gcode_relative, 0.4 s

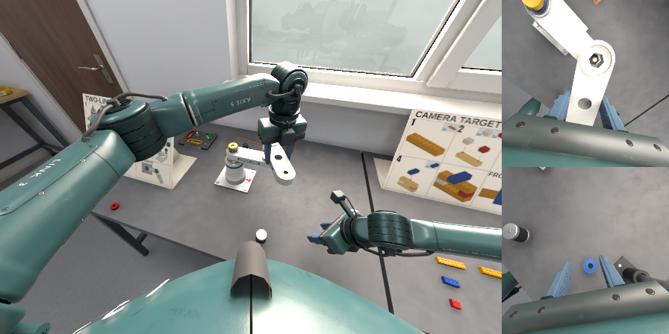R 341 -199 47, 39 28 -88, 61 -79 2, 51. L 487 -76 211, 1 -1 -100, 22 -98 1, 50. Base. Head 0 45. Camera 111 0 550, 71 0 -71, 0 -100 0

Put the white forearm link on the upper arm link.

T2 G91 G1 X-0.8 Y1.1 Z-4.3 A0.0 B0.0 C0.5 S38.8
